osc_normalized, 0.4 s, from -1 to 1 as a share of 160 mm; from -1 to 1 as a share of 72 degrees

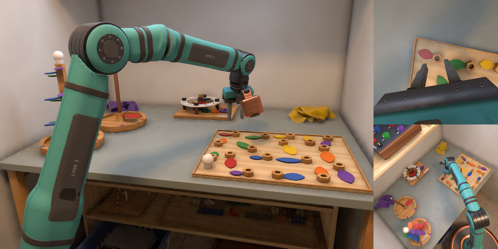R 731 -439 97, 21 9 -97, 36 -93 -1, 42. Base. Camera -456 -512 456, 93 22 -31, 21 -98 -4

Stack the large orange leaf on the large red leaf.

[-0.222, -0.672, -0.034, -0.006, 0.080, -0.284, 0.24, 0.000, 0.000, 0.000]
